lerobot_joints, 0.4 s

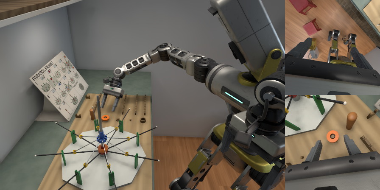R joints 79 90 -105 78 143 -47 -82, 424 -508 74, 51 44 -74, 65 -76 0, 62. L joints 119 58 -82 129 124 -104 77, 282 199 322, 0 0 -100, 0 -100 0, 110. Torso joints 366. Base. Camera 650 372 701, -38 -77 -52, -90 43 3
{"right_j1.pos": 78.6, "right_j2.pos": 90.0, "right_j3.pos": -104.6, "right_j4.pos": 78.1, "right_j5.pos": 143.0, "right_j6.pos": -47.5, "right_j7.pos": -81.8, "right_grip.pos": 56, "left_j1.pos": 119.1, "left_j2.pos": 57.8, "left_j3.pos": -82.0, "left_j4.pos": 128.9, "left_j5.pos": 123.5, "left_j6.pos": -104.4, "left_j7.pos": 76.7, "left_grip.pos": 100, "t1.pos": 366.3, "forward.pos": 0.0, "left.pos": 0.0, "turn_left.pos": 0.0}

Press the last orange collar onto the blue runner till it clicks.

{"right_j1.pos": 77.5, "right_j2.pos": 89.1, "right_j3.pos": -105.2, "right_j4.pos": 77.8, "right_j5.pos": 144.4, "right_j6.pos": -46.0, "right_j7.pos": -83.1, "right_grip.pos": 56, "left_j1.pos": 119.1, "left_j2.pos": 57.8, "left_j3.pos": -82.0, "left_j4.pos": 128.9, "left_j5.pos": 123.5, "left_j6.pos": -104.4, "left_j7.pos": 76.7, "left_grip.pos": 100, "t1.pos": 366.3, "forward.pos": 0.0, "left.pos": 0.0, "turn_left.pos": 0.0}
